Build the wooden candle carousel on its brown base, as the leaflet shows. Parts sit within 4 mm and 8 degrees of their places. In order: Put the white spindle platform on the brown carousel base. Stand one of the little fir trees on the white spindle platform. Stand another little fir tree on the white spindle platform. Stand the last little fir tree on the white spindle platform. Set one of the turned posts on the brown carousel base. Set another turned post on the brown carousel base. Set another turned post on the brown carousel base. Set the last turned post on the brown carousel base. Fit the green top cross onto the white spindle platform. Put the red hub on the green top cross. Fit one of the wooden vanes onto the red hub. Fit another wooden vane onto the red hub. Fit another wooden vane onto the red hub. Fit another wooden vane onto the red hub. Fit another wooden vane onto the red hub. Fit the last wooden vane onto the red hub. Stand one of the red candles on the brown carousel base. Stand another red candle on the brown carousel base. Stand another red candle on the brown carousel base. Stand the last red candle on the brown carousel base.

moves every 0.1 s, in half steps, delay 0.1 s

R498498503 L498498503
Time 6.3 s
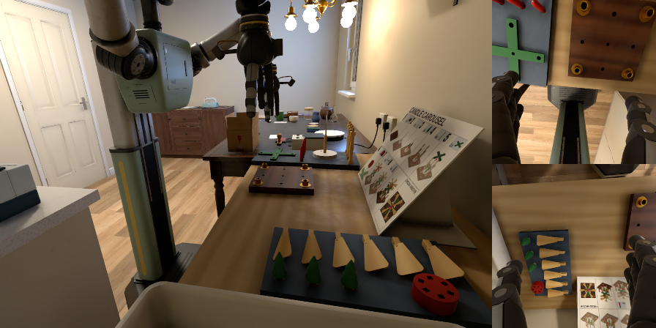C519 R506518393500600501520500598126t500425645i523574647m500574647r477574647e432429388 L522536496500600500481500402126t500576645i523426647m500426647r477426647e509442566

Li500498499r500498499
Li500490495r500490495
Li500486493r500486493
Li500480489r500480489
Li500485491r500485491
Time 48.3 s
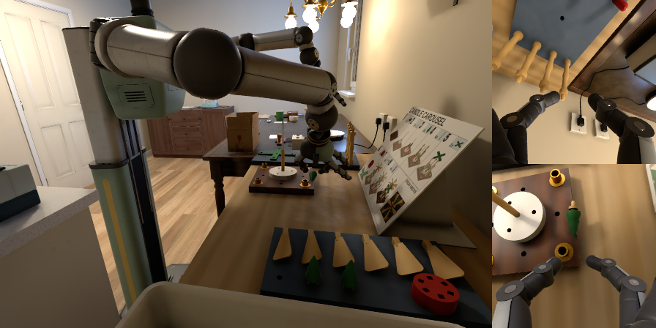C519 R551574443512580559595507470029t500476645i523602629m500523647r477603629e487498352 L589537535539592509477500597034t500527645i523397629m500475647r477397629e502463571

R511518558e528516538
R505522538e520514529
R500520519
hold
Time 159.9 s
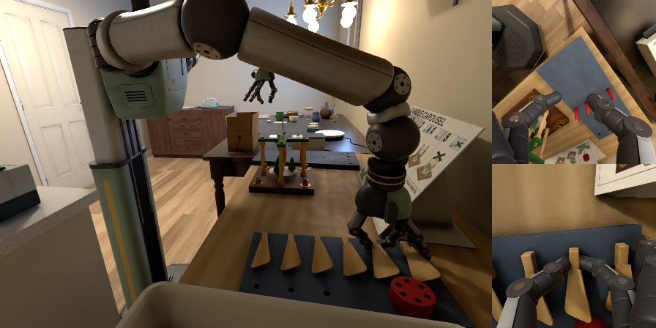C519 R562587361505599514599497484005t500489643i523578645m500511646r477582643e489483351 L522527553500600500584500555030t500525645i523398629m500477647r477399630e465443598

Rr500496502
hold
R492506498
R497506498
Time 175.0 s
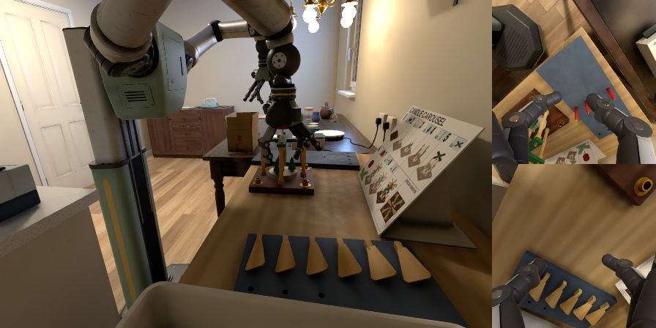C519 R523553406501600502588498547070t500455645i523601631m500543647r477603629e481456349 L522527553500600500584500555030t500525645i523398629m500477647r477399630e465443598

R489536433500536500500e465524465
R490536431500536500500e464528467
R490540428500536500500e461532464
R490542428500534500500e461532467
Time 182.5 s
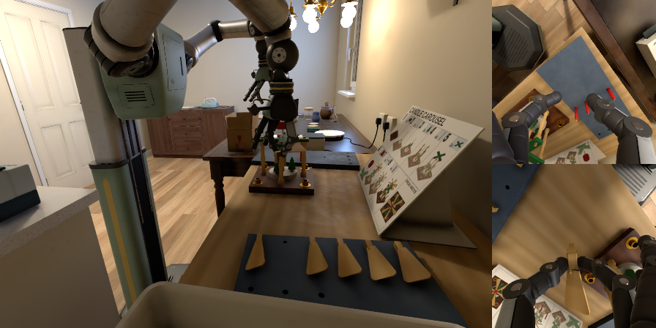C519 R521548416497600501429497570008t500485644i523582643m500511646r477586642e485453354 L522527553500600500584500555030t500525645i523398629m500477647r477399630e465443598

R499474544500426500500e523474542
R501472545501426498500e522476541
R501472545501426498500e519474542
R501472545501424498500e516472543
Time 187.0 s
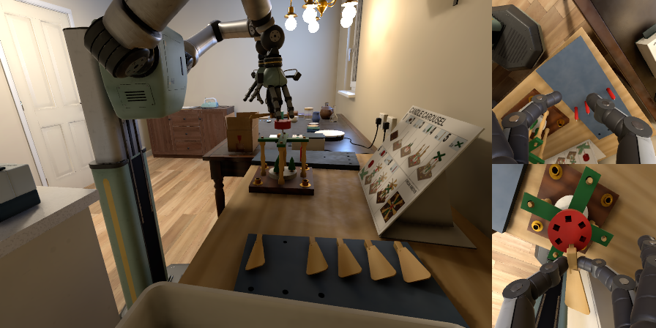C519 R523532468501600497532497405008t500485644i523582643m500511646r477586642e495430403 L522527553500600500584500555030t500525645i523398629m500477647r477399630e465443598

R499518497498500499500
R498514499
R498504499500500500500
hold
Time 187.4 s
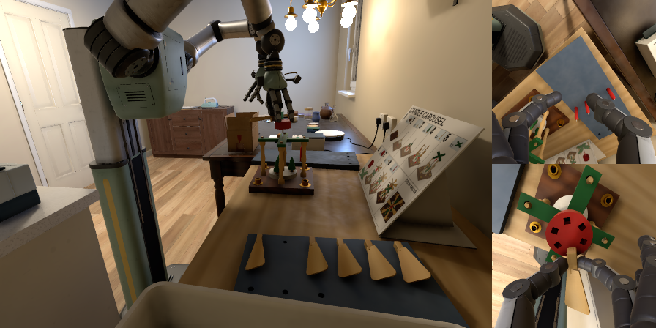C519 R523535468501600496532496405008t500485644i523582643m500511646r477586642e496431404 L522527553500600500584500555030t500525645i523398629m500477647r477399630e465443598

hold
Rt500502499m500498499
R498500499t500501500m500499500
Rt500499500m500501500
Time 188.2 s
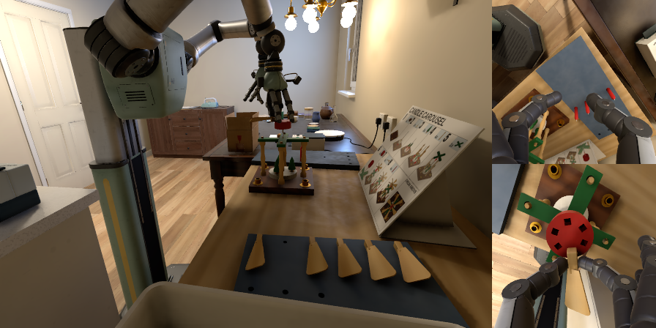C519 R523535468501600496532496405011t500483644i523582643m500512646r477586642e496432404 L522527553500600500584500555030t500525645i523398629m500477647r477399630e465443598

R498484496
R497468498
R498456496500502500500
R499462483500510500500
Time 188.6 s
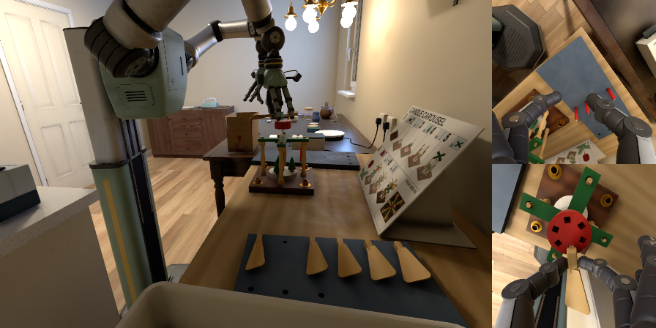C519 R523530467501600496532496405011t500483644i523582643m500512646r477586642e494429403 L522527553500600500584500555030t500525645i523398629m500477647r477399630e465443598

R501480468500522500500
R502500450500544500500
R503514437500566500500
R502522436502574501500
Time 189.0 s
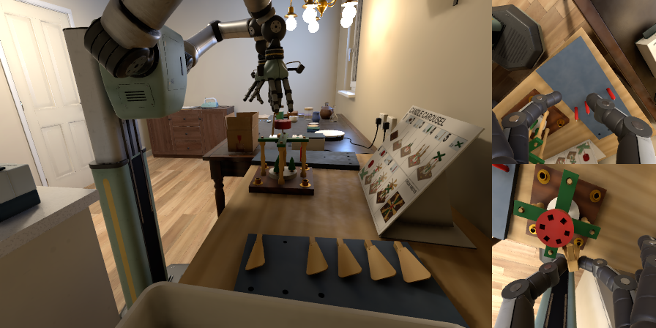C519 R524527460501600496507496400011t500483644i523582643m500512646r477586642e494430394 L522527553500600500584500555030t500525645i523398629m500477647r477399630e465443598

R503524437500576500500e504524451
R503522441500576500500e501522456
R503520445500576500500
R501522444499576502500
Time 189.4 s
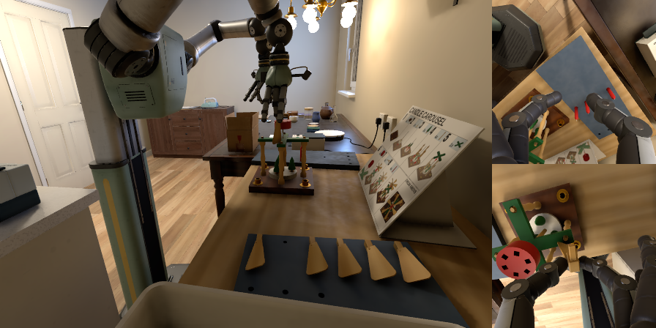C519 R525532446499600497451497413011t500483644i523582643m500512646r477586642e494436383 L522527553500600500584500555030t500525645i523398629m500477647r477399630e465443598

R503524445499574502500
R504522444498576499500
R503522448498576499500e493524461
R502520450500576500500e492522463
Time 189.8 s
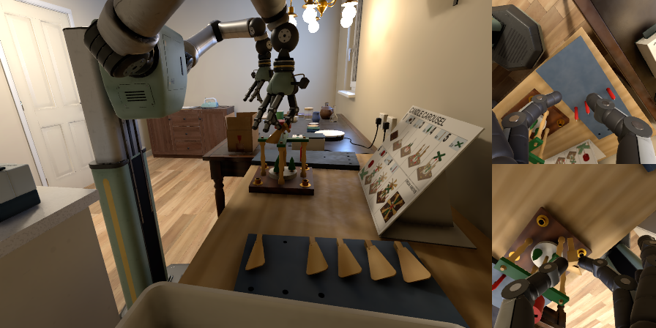C519 R526537435498600498411497454011t500483644i523582643m500512646r477586642e493442373 L522527553500600500584500555030t500525645i523398629m500477647r477399630e465443598

R501520452500574500500
R501520449499576502500
R502520450499576502500
R502520450500574500500i500507496m500502500r500505496
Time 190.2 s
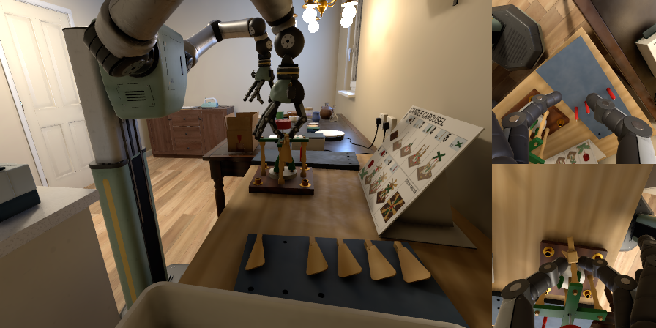C519 R527542425497600499400497503011t500483644i523582643m500512646r477586642e491446366 L522527553500600500584500555030t500525645i523398629m500477647r477399630e465443598

R502520450498574499500t500500501i500513492r500510493e485522467
R500518453497574501500i500513491m500503501r500511492e485520470
R502518454500576500500i500511492r500511491e484524469
R503520453500578500500i500509493r500508494e482524468
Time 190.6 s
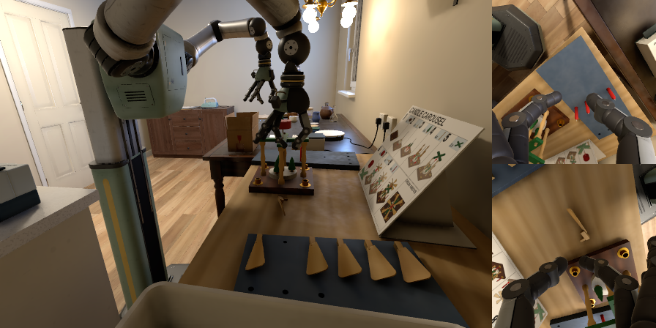C519 R528546415497600500417497556013t500483644i523593637m500514646r477594636e487452358 L522527553500600500584500555030t500525645i523398629m500477647r477399630e465443598

R504520451499576502500i500507494r500506495
R502520450499576502500t500499500
R501520452500576500500i500502498
R501520452500574500500r500503497
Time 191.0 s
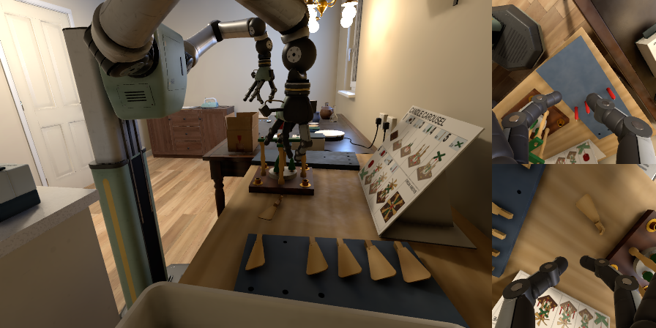C519 R529551403497600502469497595014t500483645i523601630m500515647r477600631e481459348 L522527553500600500584500555030t500525645i523398629m500477647r477399630e465443598

R501520452499574502500r500504496e481518477
R502520450499576502500r500504496e482516480
R503520453500576500500r500504496e480520479
R501522452500576500500e479524478
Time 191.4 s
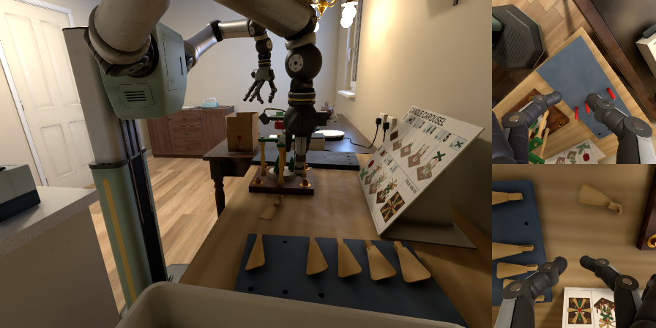C519 R530556392498600504526497597015t500482645i523602629m500515647r477599632e476463343 L522527553500600500584500555030t500525645i523398629m500477647r477399630e465443598

R502522450500574500500r500504496e481522481
R502524447499574502500e481520481
R502526447499576502500e485520486
R503528448500576500500
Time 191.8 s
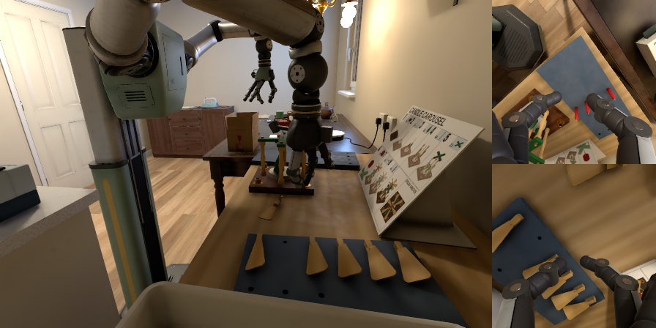C519 R531561381500600504574497567015t500482645i523602629m500515647r477600632e472468338 L522527553500600500584500555030t500525645i523398629m500477647r477399630e465443598

R503532448500576500500
R503536448500574500500
R501540452500572500500
R501540461500562500500
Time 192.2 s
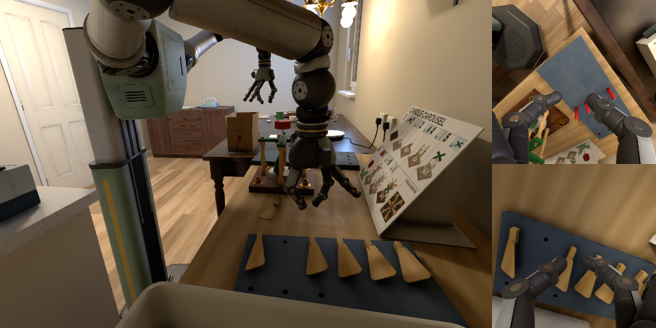C519 R533569370502600503599498516015t500482645i523602629m500515647r477599632e468474335 L522527553500600500584500555030t500525645i523398629m500477647r477399630e465443598

R501538472500548500500e503512502
R499534486498526499500
R499526497
R497516501
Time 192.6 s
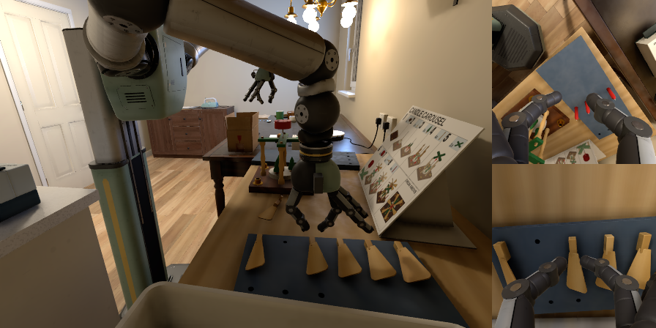C519 R533578365503600502599497486015t500482645i523602629m500515647r477599632e468476335 L522527553500600500584500555030t500525645i523398629m500477647r477399630e465443598

R497506501500500500500
hold
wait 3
R499496502
R498496503
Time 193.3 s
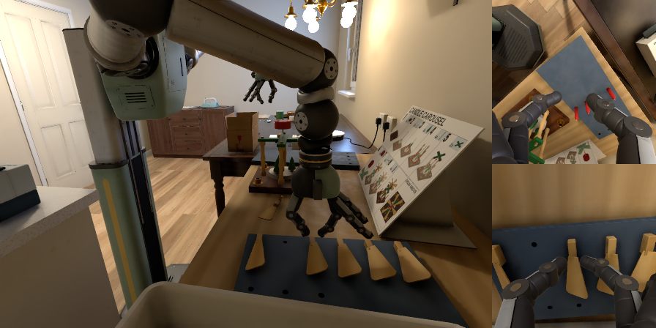C519 R533579365503600502599497486015t500482645i523602629m500515647r477599632e468477335 L522527553500600500584500555030t500525645i523398629m500477647r477399630e465443598

hold
hold
hold
R497518501t500498500m500503500
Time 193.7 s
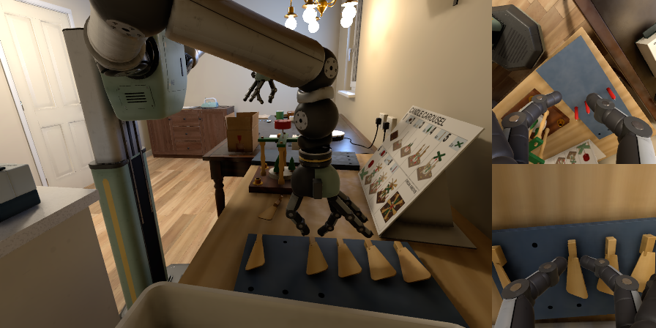C519 R533579365503600502599497486015t500482645i523602629m500515647r477599632e468477335 L522527553500600500584500555030t500525645i523398629m500477647r477399630e465443598

R497534501500498500500
R497534501t500498500m500503500
R498526499500500500500
hold
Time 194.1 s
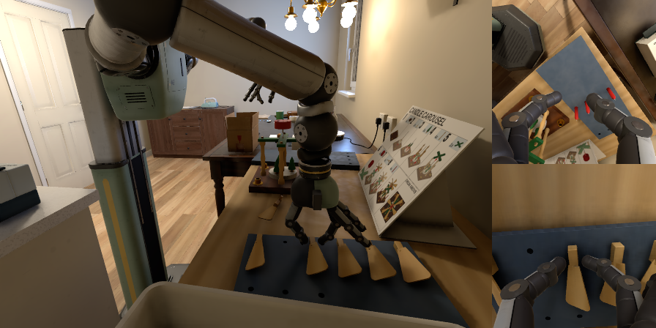C519 R533586365503600502599498487020t500480645i523602629m500518647r477599632e470480336 L522527553500600500584500555030t500525645i523398629m500477647r477399630e465443598

R497502501
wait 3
Rt500499501
Rt500502501m500496500r500503497
R499500502t500504501m500495500
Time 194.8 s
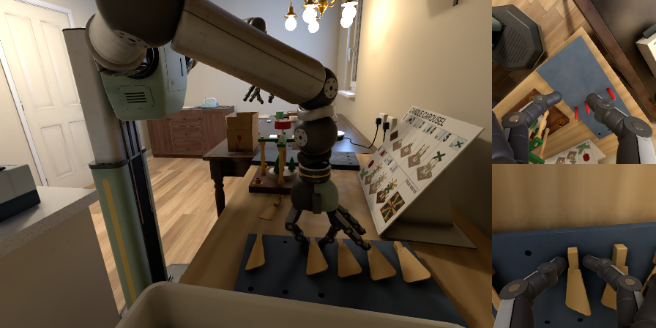C519 R533587365502600502599498487019t500481645i523602629m500518647r477599632e470480336 L522527553500600500584500555030t500525645i523398629m500477647r477399630e465443597

Rt500505500m500495500
Rt500506500m500495500
R500502500t500506500m500495500
Rt500506500m500495500
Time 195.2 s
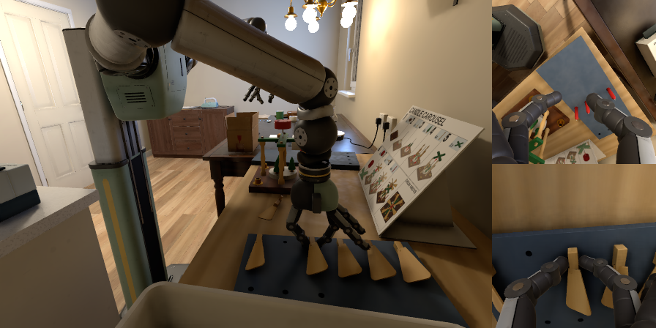C519 R533586365502600502599498487010t500485645i523602629m500513647r477599633e470480336 L522527553500600500584500555030t500525645i523398629m500477647r477399630e465443597

Rt500502499m500496499
Rt500505497i500496504m500492496r500501499
Ri500494505m500491495r500498502
Rt500507497i500494505m500490496r500496503
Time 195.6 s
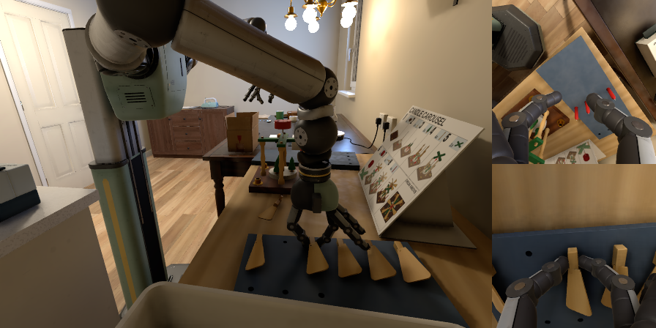C519 R533587365502600502599498487008t500486645i523600631m500511647r477597634e471480337 L522527553500600500584500555030t500525645i523398629m500477647r477399630e465443597

Rt500507498i500494505m500491497r500496503
Ri500494505r500496503
R500496500i500493505r500495503
R500484500i500496503
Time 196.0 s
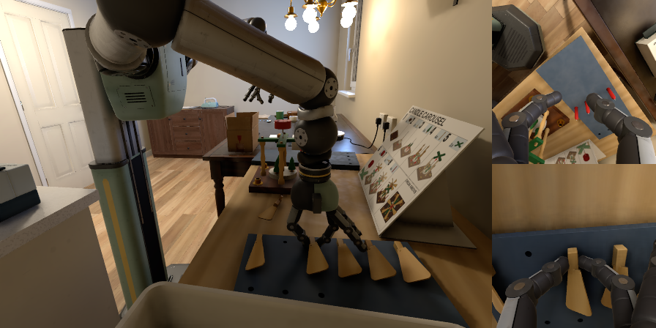C519 R533586365502600502599498487007t500486645i523593637m500511647r477592638e471480336 L522527553500600500584500555030t500525645i523398629m500477647r477399630e465443597

R498472499
R497466501i500498501m500490496r500495503
R498462508500494500500i500499501r500494503
R498460515500486500500
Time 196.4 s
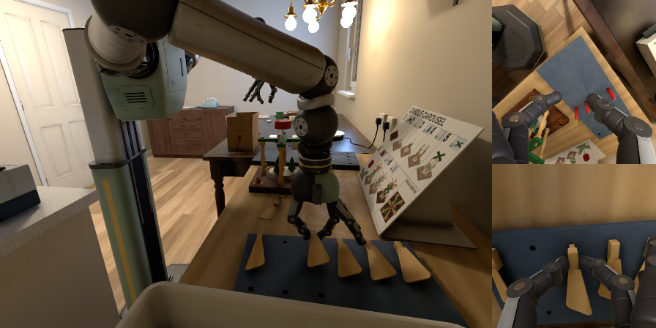C519 R533580366503600502599498489007t500486645i523590639m500512647r477587641e469478336 L522526553500600500584500555030t500525645i523398629m500477647r477399630e465443598

R498462527500468500500i500498501r500496502
R496466537500444500500i500500499r500498501e518474513
R497468543500430500500
R498470546500426500500i500498501
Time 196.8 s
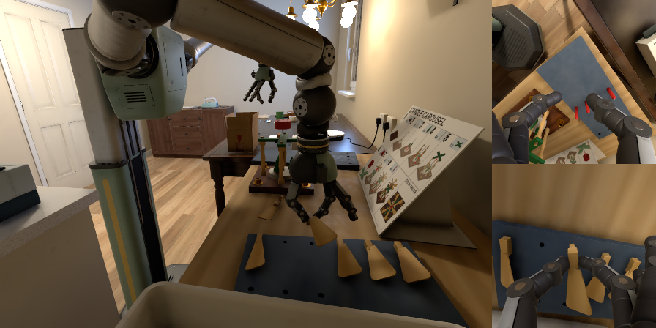C519 R533572373502600503597497526007t500486645i523589639m500512647r477583643e471473337 L522526553500600500584500555030t500525645i523398629m500477647r477399630e465443598

R496474545500424500500i500494503
R497474543501426498500
R497474543501426498500
R497474540500426500500e526476523
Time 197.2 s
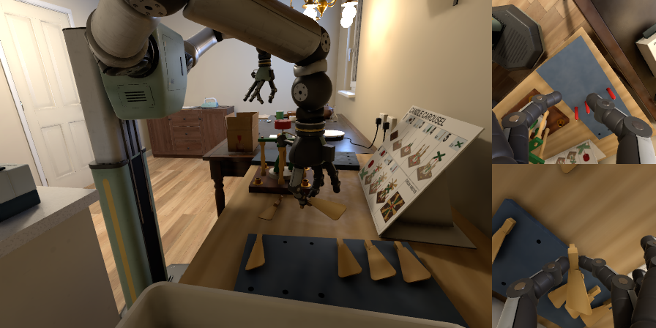C519 R533567382500600504567497574007t500486645i523584642m500512647r477583643e475470340 L522527553500600500584500555030t500525645i523398629m500477647r477399630e465443598

R497476540500424500500e524474522
R497478540501424498500e523476523
R498478538500426500500
R498478538500426500500
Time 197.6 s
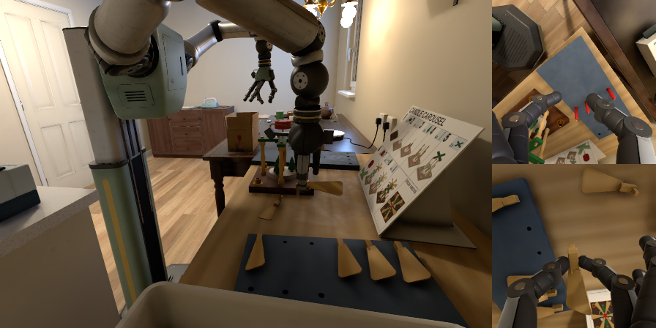C519 R532562391498600503516498599007t500486645i523583642m500512647r477583643e479464345 L522527553500600500584500555030t500525645i523398629m500477647r477399630e465443598

R496478537501426498500
R496478537501424498500
R497478536501426498500e522474530
R498480538501426498500
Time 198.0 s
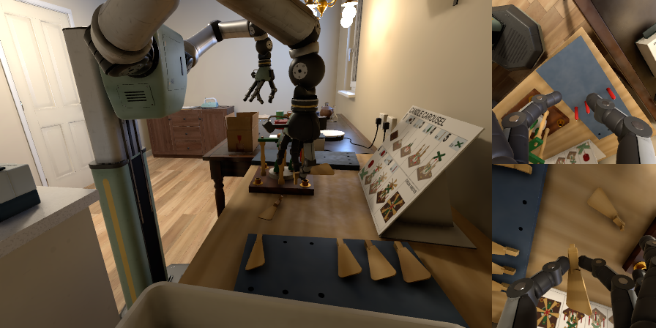C519 R532558399497600502460497592007t500486645i523583642m500512647r477583643e483459350 L522527553500600500584500555030t500525645i523398629m500477647r477399630e465443598

R496480537500426500500
R497480536500424500500
R497480536501426498500
R497480536501426498500e516474531
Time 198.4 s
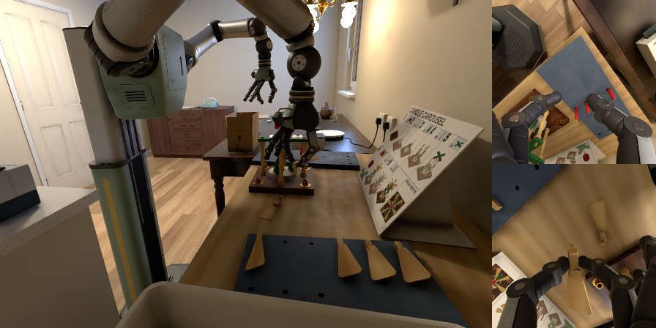C519 R532554407496600500417497556007t500486645i523583642m500512647r477583643e487455355 L522527553500600500584500555030t500525645i523398629m500477647r477399630e465443598

R495478535500426500500
R495478535500424500500
R497480536501424498500
R497480536501426498500
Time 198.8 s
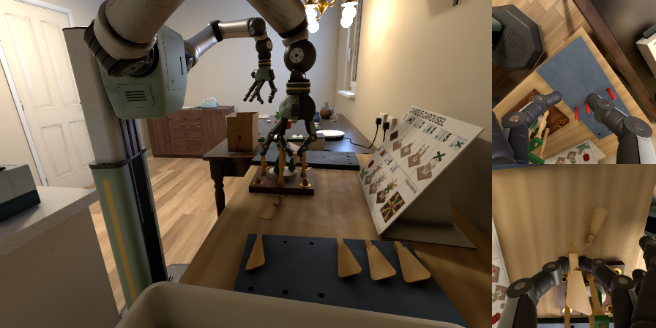C519 R531549415497600498400497502007t500486645i523583642m500512647r477583643e490449362 L522527553500600500584500555030t500525645i523398629m500477647r477399630e465443598

R497480536500426500500e511474535
R497480536500424500500e510472537
R495480535500426500500e508474533
R495478535502426501500e506476532
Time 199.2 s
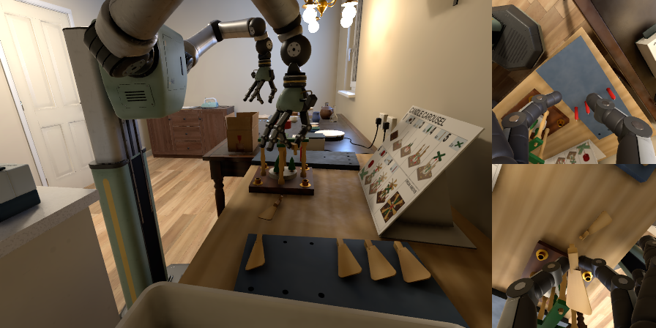C519 R531545423498600496415496448007t500486645i523583642m500512647r477583643e492443369 L522527553500600500584500555030t500525645i523398629m500477647r477399630e465443598

R495478535501424498500
R497478536501424498500
R497478536500424500500
R497480536500426500500
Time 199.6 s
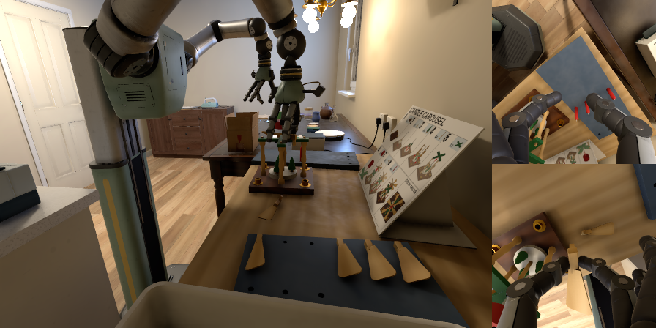C519 R531541431500600496457496410007t500486645i523583642m500512647r477583643e492438376 L522527553500600500584500555030t500525645i523398629m500477647r477399630e465443598

R497480536501426498500e500474535
R495478535500426500500
R494476536500424500500
R495478539501426498500
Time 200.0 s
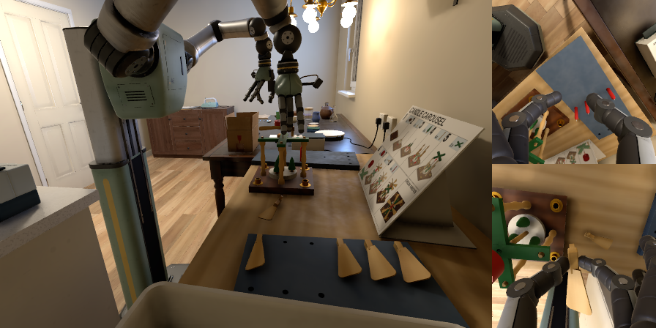C519 R530537439502600496513496401007t500486645i523583642m500512647r477583643e492433383 L522527553500600500584500555030t500525645i523398629m500477647r477399630e465443598

R497478540501426498500
R497478540500424500500
R497476540500424500500
R497476540501426498500e492476537
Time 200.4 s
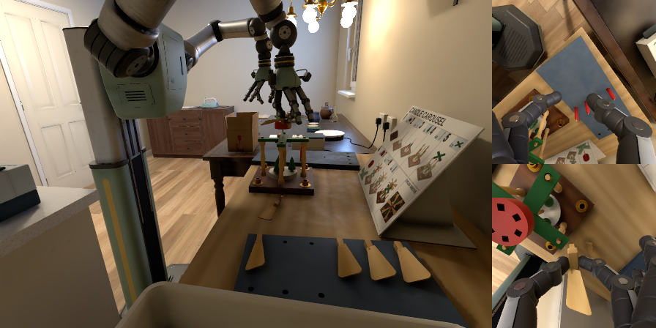C519 R530532449504600497564496424007t500486645i523583642m500512647r477583643e491428390 L522527553500600500584500555030t500525645i523398629m500477647r477399630e465443598

R495478544501426498500
R496476545500426500500
R497480543500432500500
R498484538501444498500
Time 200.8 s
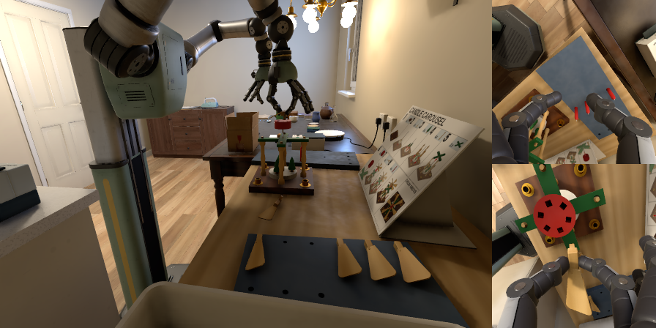C519 R530527459504600500595496469007t500486645i523583642m500512647r477583643e489423398 L522527553500600500584500555030t500525645i523398629m500477647r477399630e465442598

R495496527501464498500
R495512516500484500500
R497516505
R500508500
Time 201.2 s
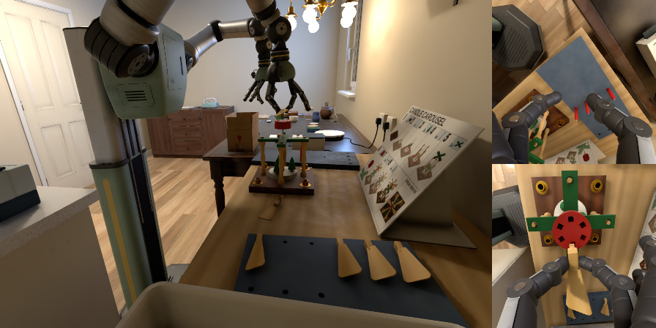C519 R529529463504600500599496485007t500486645i523583642m500512647r477583643e490423402 L522527553500600500584500555030t500525645i523398629m500477647r477399630e465442598

hold
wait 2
R497498498
hold
R497500493
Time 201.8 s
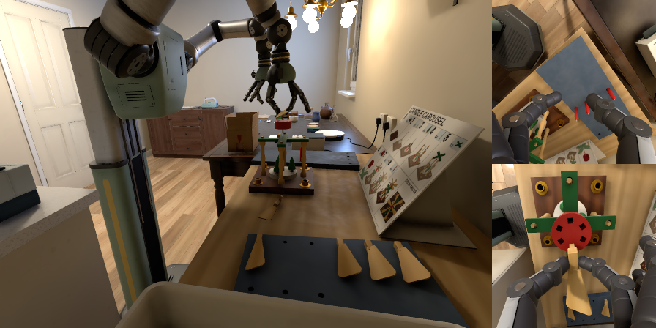C519 R529529464504600500599496485007t500486645i523583642m500512647r477583643e490424402 L522527553500600500584500555030t500525645i523398629m500477647r477399630e465442598

hold
hold
hold
R497500498499502497500
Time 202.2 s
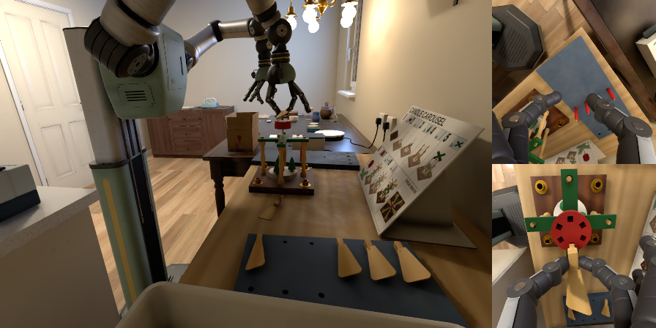C519 R529529463504600500599496485007t500486645i523583642m500512647r477583643e490424402 L522527553500600500584500555030t500525645i523398629m500477647r477399630e465442598

R497504498500502496500
R498506496500502496500
R498506496
R498506496
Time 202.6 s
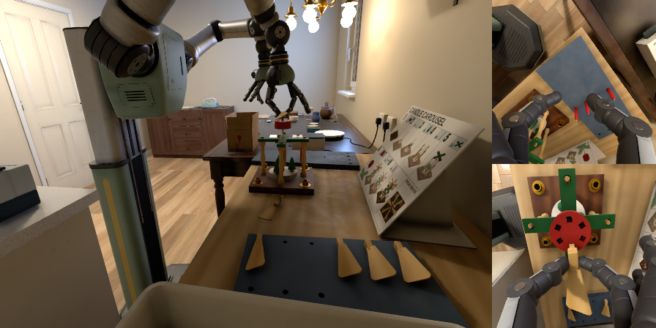C519 R529531463507600500598493484007t500486645i523583642m500512647r477583643e490424401 L522527553500600500584500555030t500525645i523398629m500477647r477399630e465442598

R498506499
R498504499
hold
hold
